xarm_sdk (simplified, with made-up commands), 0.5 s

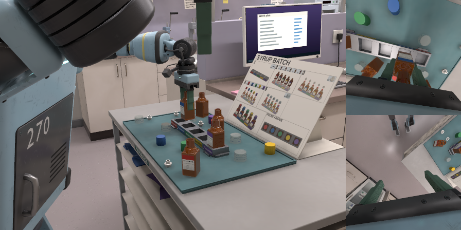R 426 -74 400, 0 0 -100, 0 100 0, 110. L 360 531 113, 0 -1 -100, -48 88 -1, 42. Base. Camera 424 -631 457, -10 95 -31, 100 9 -5
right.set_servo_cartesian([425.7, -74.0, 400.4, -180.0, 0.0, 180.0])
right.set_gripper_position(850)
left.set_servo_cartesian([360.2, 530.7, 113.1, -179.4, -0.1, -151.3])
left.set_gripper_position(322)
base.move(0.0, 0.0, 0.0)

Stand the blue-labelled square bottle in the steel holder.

right.set_servo_cartesian([425.4, -74.8, 400.5, -180.0, 0.0, 180.0])
left.set_servo_cartesian([361.2, 532.2, 99.8, -179.7, 0.1, -152.3])
left.set_gripper_position(253)
base.move(0.0, -0.1, 0.0)
